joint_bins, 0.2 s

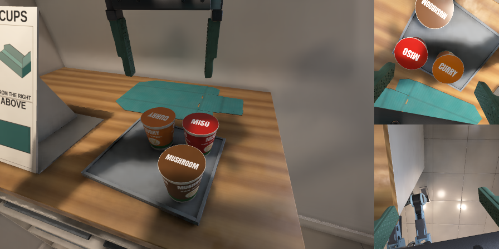R joints 23 132 41 107 136 -96 40, 414 -310 1055, 0 0 -100, 0 -100 0, 110. L joints 154 12 -75 75 112 -115 71, 497 44 1074, 0 0 -100, 0 100 0, 110. Torso joints 247. Base. Head 3 38. Camera 248 3 1159, 79 4 -62, 5 -100 0

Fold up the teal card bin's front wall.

128 128 128 128 128 128 128 255 128 128 128 128 128 128 128 255 128 132 117 126 128 128
